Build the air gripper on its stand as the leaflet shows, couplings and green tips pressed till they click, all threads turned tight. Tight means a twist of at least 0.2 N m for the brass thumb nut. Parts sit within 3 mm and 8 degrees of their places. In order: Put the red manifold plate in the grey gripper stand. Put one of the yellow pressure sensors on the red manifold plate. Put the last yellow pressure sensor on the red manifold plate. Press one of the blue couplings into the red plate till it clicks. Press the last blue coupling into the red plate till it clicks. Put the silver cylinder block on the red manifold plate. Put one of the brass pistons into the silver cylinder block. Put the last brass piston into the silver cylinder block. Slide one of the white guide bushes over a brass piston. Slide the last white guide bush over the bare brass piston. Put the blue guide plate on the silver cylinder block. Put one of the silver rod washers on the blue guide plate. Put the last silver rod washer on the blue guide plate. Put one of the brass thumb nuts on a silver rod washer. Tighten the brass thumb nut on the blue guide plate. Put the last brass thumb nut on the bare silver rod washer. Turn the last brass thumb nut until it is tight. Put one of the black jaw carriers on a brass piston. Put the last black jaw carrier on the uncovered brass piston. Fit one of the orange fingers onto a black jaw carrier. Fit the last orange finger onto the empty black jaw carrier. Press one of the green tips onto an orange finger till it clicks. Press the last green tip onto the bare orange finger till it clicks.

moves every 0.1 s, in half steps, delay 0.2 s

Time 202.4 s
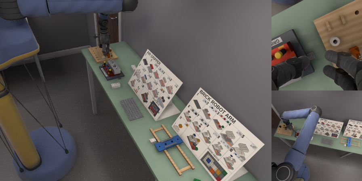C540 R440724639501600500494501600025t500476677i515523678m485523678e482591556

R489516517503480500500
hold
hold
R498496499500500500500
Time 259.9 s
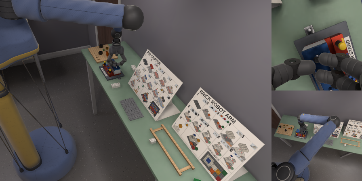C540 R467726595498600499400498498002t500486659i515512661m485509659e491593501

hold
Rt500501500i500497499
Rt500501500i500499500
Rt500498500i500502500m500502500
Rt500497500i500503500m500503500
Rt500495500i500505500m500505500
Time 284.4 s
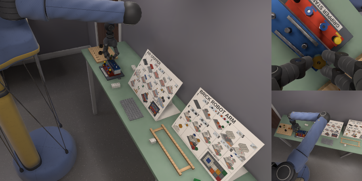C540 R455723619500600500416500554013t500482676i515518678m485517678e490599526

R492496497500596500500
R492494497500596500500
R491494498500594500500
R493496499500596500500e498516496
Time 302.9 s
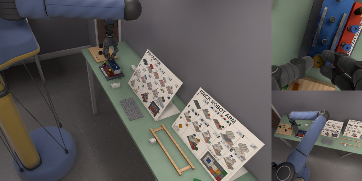C540 R454723620500600500413500450013t500482676i515518678m485517678e490594529

R497498498500596500500
R495498496500596500500
R495498496500596500500e500522487
R495498496500596500500
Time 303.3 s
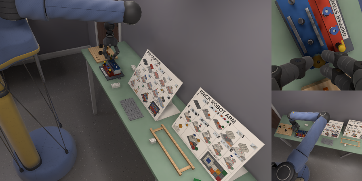C540 R454723619500600499402501520012t500482676i515517678m485517678e490598527

R494498498500596500500
R494498498500594500500e499518492
R494498498501596498500
R494498498501594498500
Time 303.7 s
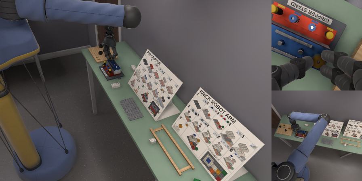C540 R454723619500600499441501581012t500482676i515517678m485517678e489602525

R494498498500596500500e499520489
R493498499500596500500
R493498499500596500500
R493498499502594501500e497520490
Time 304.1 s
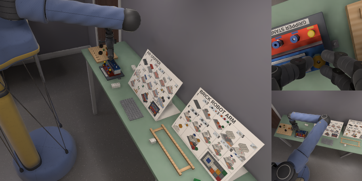C540 R454723619501600499510501599012t500483676i515517678m485517678e489606524

R494498501501596498500
R493498502501590498500
R494498501500554500500
R496498499500518500500e501500496
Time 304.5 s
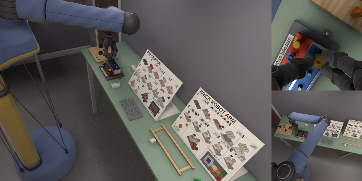C540 R453723619501600499573500569012t500483675i515518678m485517678e488611523

hold
hold
Rt500508497i500492497m500492498
Rt500503499i500497499m500497499
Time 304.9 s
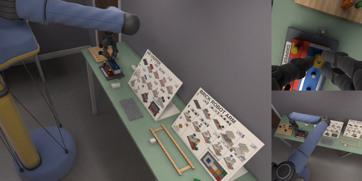C540 R453723619501600499578500563014t500483676i515519678m485519678e488611523

Rt500499500i500501500m500501500
Rt500498500i500502500m500502500
R497498500t500496500i500503500m500503500
Rt500496500i500504500m500504500
Rt500496500
hold
Rt500498501
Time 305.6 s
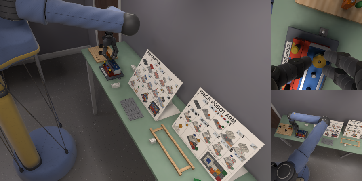C540 R453723619500600499578500563022t500478676i515523678m485523678e488611523

Rt500498501
R497496500500494500500t500498501
R497492500500460500500t500498500
R498488499500422500500
R500488497500406500500e504478498
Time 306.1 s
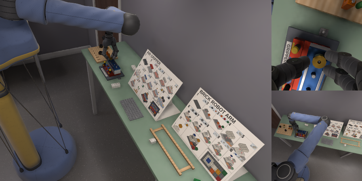C540 R453723619500600499574500567026t500476677i515524678m485524678e488610523

R500492497500404500500e503476502
R500494500500404500500e502480504
R499496502499402502500
R500496503498404499500
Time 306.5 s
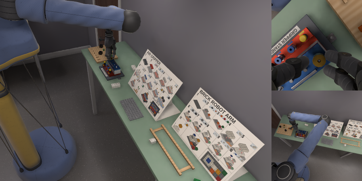C540 R453721619501600500513500599027t500475676i515524678m485524678e489605523

R502496501498404499500
R500498500500404500500e502480504
R499498502500404500500
R499496502500404500500
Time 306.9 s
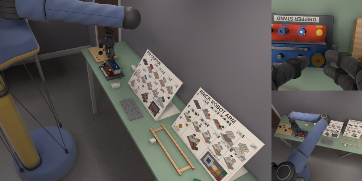C540 R454721619501600499443501582027t500475676i515524678m485524678e490601525

R498498503499404502500
R498498503497404500500e501478511
R498496503500404500500
R498496503500404500500
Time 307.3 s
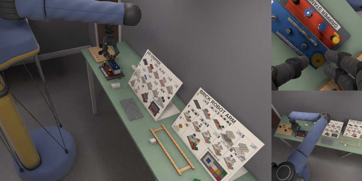C540 R454722619500600499402500522027t500475676i515524678m485524678e490597527

R495498503500406500500
R495498503500406500500e500480510
R496496502500404500500
R496496502500404500500
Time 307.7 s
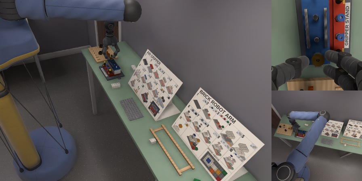C540 R454721620500600499413500451027t500475676i515524678m485524678e490593529

R494498501500406500500e499482512
R493498499500404500500
R493496502500402500500
R494496501500402500500
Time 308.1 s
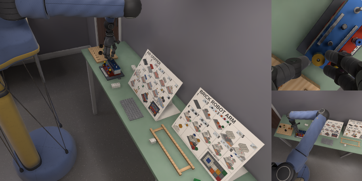C540 R454722620500600499467499405027t500475676i515524678m485524678e490588532

R493498499500404500500e499474514
R494498498500406500500
R496498499500404500500
R495502496498402499500
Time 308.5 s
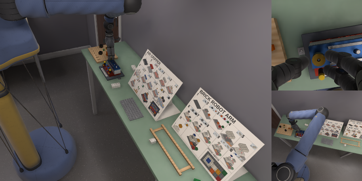C540 R453721620500600500540499408027t500475676i515524678m485524678e489582534

R494502498500402500500e496476515
R494506498499404502500
R497504498500432500500
R498500499500470500500
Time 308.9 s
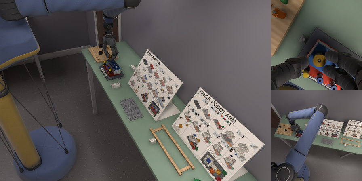C540 R452723620500600500591499459027t500475676i515524678m485524678e488577538

hold
hold
hold
hold
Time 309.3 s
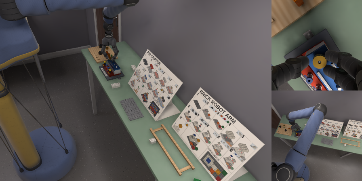C540 R453723620500600499598500481027t500475676i515524678m485524678e488577538

hold
R496500499
hold
R497498500
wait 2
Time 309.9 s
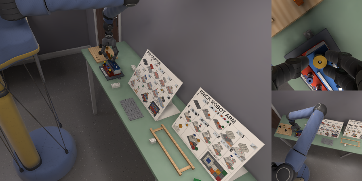C540 R452724620500600499598500480027t500475676i515524678m485524678e488577538

Rt500505500i500494500m500494500
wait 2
Rt500505500i500500499m500499499
Rt500504500m500500499
Rt500504500
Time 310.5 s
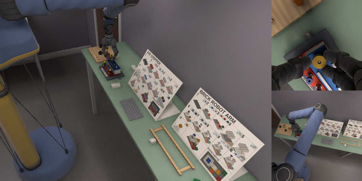C540 R453724620500600499598500480019t500479676i515521679m485520679e488577538

Rt500500499i500498500m500498500
Rt500508496i500490497m500490497
Rt500517492i500483494m500483494
Rt500522490i500480492m500480492
R497496500500508500500
R496496502500544500500i500482493
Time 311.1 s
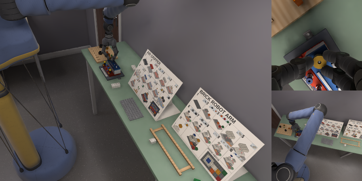C540 R453724620500600499598500480013t500484675i515519678m485518678e488577538

R498496503501582498500
R498496503501598498500
R499496502500598500500e504526488
R499496502500598500500
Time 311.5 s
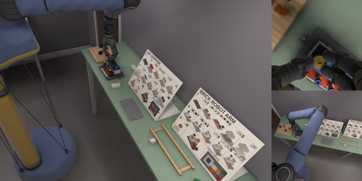C540 R453724620500600500576500435012t500484675i515519678m485518678e489582536

R499496502501600498500
R498496499501600498500e501526488
R498496499500598500500
R498496499500598500500
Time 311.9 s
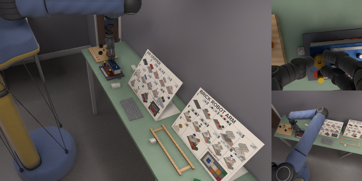C540 R453724621500600500510500401012t500484675i515519677m485518678e489587533

R498496496498598499500
R498496496498598499500e501520488
R495496496500596500500
R495496496500596500500
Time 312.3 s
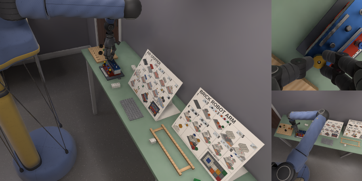C540 R454724621500600500440500420012t500483676i515519677m485517678e490592530

R497496495500596500500e500524487
R495496496500594500500
R494496495500592500500
R494496495500592500500e499520492
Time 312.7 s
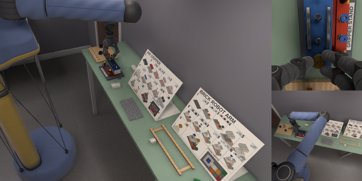C540 R455724620500600500402500481012t500483676i515518677m485517677e490597527

R494496495500594500500e498516496
R492496497500592500500
R492496497500592500500
R492496497500594500500
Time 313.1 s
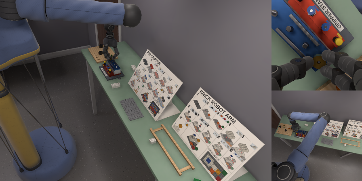C540 R455724619501600500413501549012t500483676i515518677m485517677e490601526

R491496498500594500500e499518492
R491496498502594501500e499514492
R491496498502592501500
R490496500500594500500
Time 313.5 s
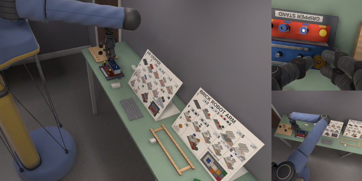C540 R454724619501600499466501594012t500483676i515518677m485517678e489605524

R492496501500594500500
R492496501501578498500e498516493
R494496501501538498500i500485494m500480492
R496496502500512500500
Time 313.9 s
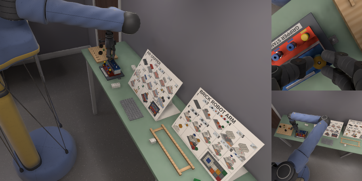C540 R453724618501600499531501595013t500483676i515517677m485519678e489609523

hold
hold
R494496501503530500500e505468504
R494496501503554500500e507442513
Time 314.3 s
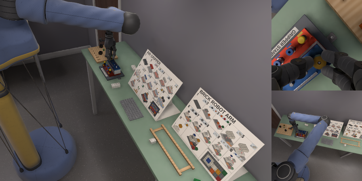C540 R453724619501600499536501593013t500483676i515517677m485519678e488609523

R496496502500540500500
hold
R497496500
hold
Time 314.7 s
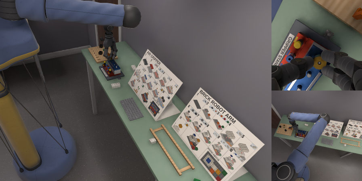C540 R453724619500600499558501581013t500483675i515517677m485520678e489602526

R497496500501508498500e502494494
R496496502501532498500
R496496502500552500500
R497498500500540500500i500488495m500476490
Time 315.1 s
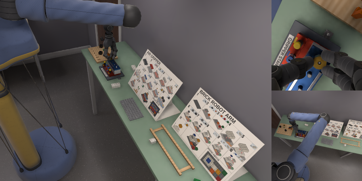C540 R453724619501600499566500575013t500483675i515516677m485521679e489601526

Rt500519491i500493497m500474489
Rt500515493i500499500m500473488
R499504494t500512495i500493498m500478492
hold
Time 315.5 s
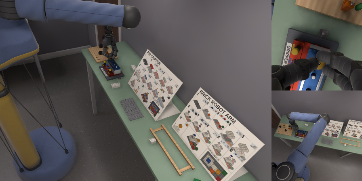C540 R452723620500600499578501563001t500492672i515508674m485521679e489602526

R499502494t500506498i500498499m500484494e502490497
R499500494t500493502i500509502m500495498e503484500
Rt500484504i500516503m500503499e502490501
R498498493t500482504i500518504m500504499
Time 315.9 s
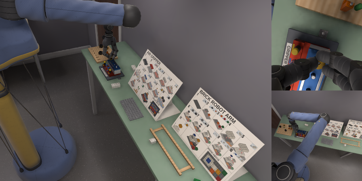C540 R452722620500600500578500563001t500491673i515508674m485521679e490600526

R497484495t500481505i500516503m500506500e503478500
R495470503t500490502i500506501m500503500e503470502
R490468525500494500500t500498500i500501500e500474520
R486478547500484500500t500502499i500498500e494486543
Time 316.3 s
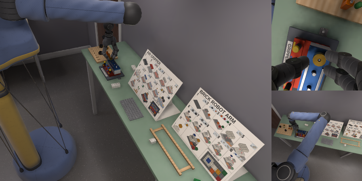C540 R453719619500600500578500563032t500472677i515527678m485525678e490596527

R481488576498476499500
R477498597498472499500
R474506607500470500500t500501500
R473510609500468500500e466508605
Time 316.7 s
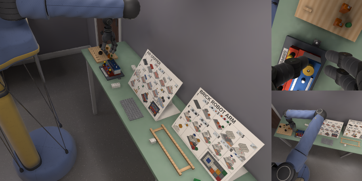C540 R449717635500600499567501575029t500473676i515525678m485525678e487594543

R474514607501468498500e461504604
R476516608501468498500e457508601
R474520607501468498500e451512601
R473522609503468500500e447516596
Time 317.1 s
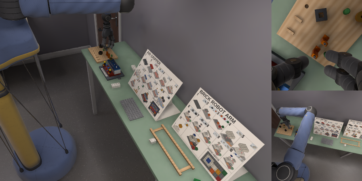C540 R445721659500600498546502589028t500474676i515525678m485525678e478595566

R475526603503470500500e445518589
R480530594501470498500e442518584
R484530569501476498500e452520564
R488526544504484498500e469518539
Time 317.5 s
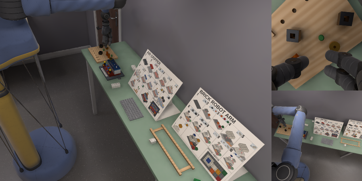C540 R440727681500600498524502597028t500474676i515525678m485525678e466598587

R495516516504492498500
R498502503
hold
R496498499500500500500
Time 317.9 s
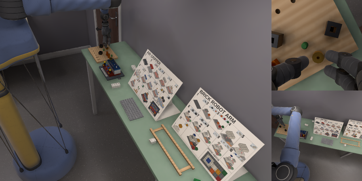C540 R439731687501600499516501599028t500474676i515525678m485525678e462600592

hold
hold
R500506500
R500512500
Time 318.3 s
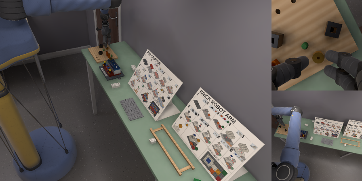C540 R439731687500600499516501599028t500474676i515525678m485525678e461600592

R498514499
R498512499
R498518499
R497524500
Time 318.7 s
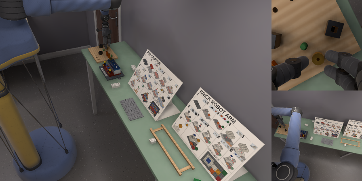C540 R439735687500600499516501599028t500474676i515525678m485525678e461602592

R497516500
hold
hold
hold
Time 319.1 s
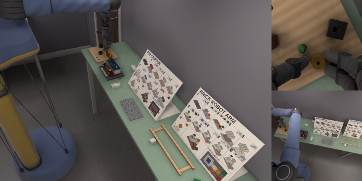C540 R439738687500600499516501599028t500474676i515525678m485525678e460605593

Rt500504500i500495500m500496500
hold
Rt500504500i500495500m500496500
Rt500504500i500495500m500496500
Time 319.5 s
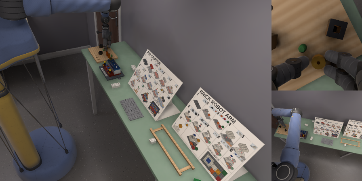C540 R439738687500600499516501599023t500477676i515522678m485522678e460605593

Rt500504500i500495500m500496500
Rt500504500i500494499m500496500
Rt500499500i500500499m500499500
Rt500505498i500495498m500497499
Rt500511496i500492497m500493497
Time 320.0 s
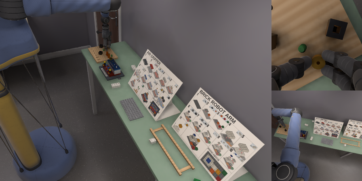C540 R439738687500600499516501599016t500480677i515518679m485519678e460605593

Rt500515494i500488496m500490496
R496488499500498500500m500490496
R497474498t500509497i500492498m500493498
R501464493500492500500
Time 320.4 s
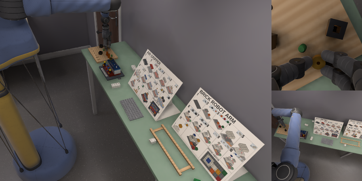C540 R439738687500600499516501599014t500481676i515517678m485518677e461604593

R502464481500480500500i500492497
R505466468500462500500e519462482
R509470456500446500500t500510496i500491497m500492497e524458476
R512472449500430500500e526452470
